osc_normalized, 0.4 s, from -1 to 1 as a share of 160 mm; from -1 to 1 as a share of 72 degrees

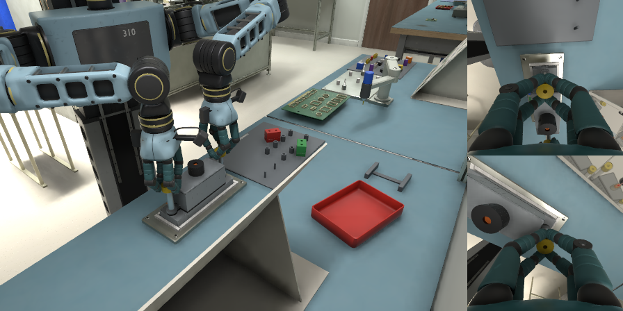R 491 -71 109, 0 0 -100, 73 -68 0, 0, tips 19 -4 131, 19 8 131, -19 6 130, -19 -6 131. L 448 89 108, 0 0 -100, 98 20 0, 0, tips 19 5 131, 19 -6 131, -19 -7 130, -19 6 130. Base. Camera 997 -270 508, -68 50 -53, 60 80 -2

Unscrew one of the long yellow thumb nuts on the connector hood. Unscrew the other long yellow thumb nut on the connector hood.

[0.001, -0.001, 0.001, -0.003, -0.007, 0.698, 1.00, 0.000, 0.000, 0.000, 0.000, 0.000, 0.000, 0.000, 0.000, 0.000, 0.000, 0.000, 0.000, 0.000, 0.000, 0.000, 0.001, 0.000, 0.694, 1.00, 0.000, 0.000, 0.000, 0.000, 0.000, 0.000, 0.000, 0.000, 0.000, 0.000, 0.000, 0.000, 0.000, 0.000, 0.000]
